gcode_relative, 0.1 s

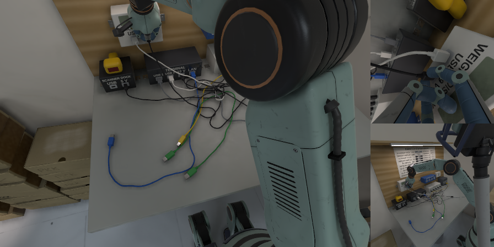R 654 166 1035, 53 -1 -85, 85 -2 53, 21, tips 0 28 100, 9 -8 141, -13 -8 142. Base. Head -15 56. Camera 53 191 1371, 54 -14 -83, -26 -97 0

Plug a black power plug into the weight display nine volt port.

G91 G1 X-4.7 Y0.4 Z0.1 A0.0 B0.0 C0.0 S5.5
